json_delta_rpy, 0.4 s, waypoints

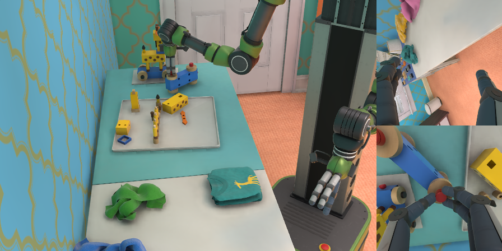R 110 -706 109, 1 0 -100, 77 63 1, 8, tips 0 -12 144, 12 13 145, -12 11 145. L 600 223 178, 75 0 -66, -66 0 -75, 126, tips 0 75 145, 12 -74 147, -12 -74 147. Base. Camera 1478 479 1029, -65 -52 -56, -61 79 -4

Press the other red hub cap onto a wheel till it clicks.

{"right": {"position": {"x": -0.8, "y": 1.4, "z": -5.8}, "rotation": {"roll": 0.5, "pitch": 0.1, "yaw": 0.0}, "grip": 0.00, "thumb": {"thumb_x": 0.0, "thumb_y": 22.0, "thumb_z": -12.0}, "index": {"index_x": 0.0, "index_y": -17.0, "index_z": -6.9}, "middle": {"middle_x": 0.0, "middle_y": -17.2, "middle_z": -7.8}}, "left": {"position": {"x": 0.2, "y": -1.2, "z": 0.3}, "rotation": {"roll": 0.1, "pitch": 0.0, "yaw": 0.0}}, "base": {"forward": -0.2, "left": -0.1, "turn_left": 0.0}}
